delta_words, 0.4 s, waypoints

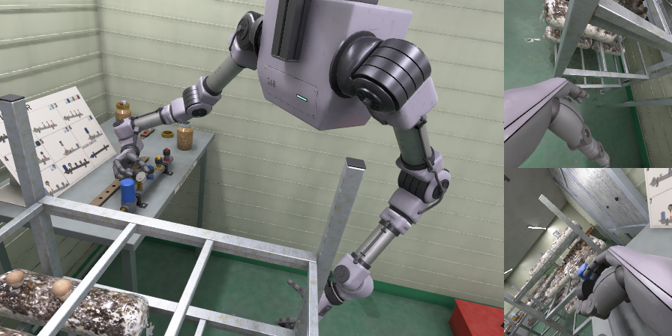R -309 564 911, 77 9 -63, -63 0 -78, 46, tips 15 15 124, 23 77 126, 5 76 125, -12 42 58, -28 39 52. L 205 788 636, -68 44 58, 22 -64 74, 96, tips 15 12 123, 26 -105 124, 5 -106 125, -16 -106 122, -40 -102 103. Base. Camera 1546, 6 48 88, 99 -13 0

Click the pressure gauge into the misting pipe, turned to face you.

R right 1 up 19 tipaway 13 cw 10 tipleft 1 open 6t500498500i500504500m500503500r500499507l500499507 L away 1i500500500m500500500 B500500500
